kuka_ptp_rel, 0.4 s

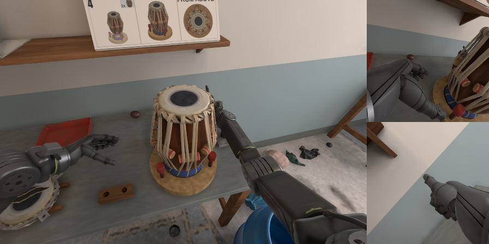R joints 43 17 -11 44 131 -20 -22, 764 -250 846, 62 78 3, 78 -62 3, 0, tips 55 80 67, 19 40 54, 4 39 54, -10 37 52, -25 40 60. L joints 25 58 -26 132 65 -51 73, 452 112 918, -4 -81 -58, -100 0 6, 76, tips 13 5 104, 17 -83 106, 3 -83 105, -11 -84 102, -23 -84 88. Torso joints 614. Base. Head -14 43. Camera 134 -20 1290, 71 -18 -68, -24 -97 0

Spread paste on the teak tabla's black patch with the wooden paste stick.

R: PTP_REL {A1 -1.35, A2 3.44, A3 -4.56, A4 7.39, A5 -1.22, A6 4.51, A7 7.37}
R: SET_index({index_x 0.5, index_y -0.5, index_z -1.1})
R: SET_middle({middle_x 0.0, middle_y 0.2, middle_z -1.7})
R: SET_ring({ring_x 0.1, ring_y -1.0, ring_z -2.1})
R: SET_little({little_x 0.0, little_y -0.1, little_z -1.1})
